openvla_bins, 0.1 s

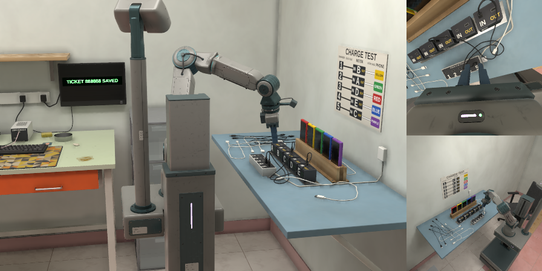R 283 12 1974, 17 89 42, -13 44 -89, 19. Base. Camera 670, 0 -97 -25

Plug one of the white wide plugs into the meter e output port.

136 136 119 131 133 142 43 128 128 128
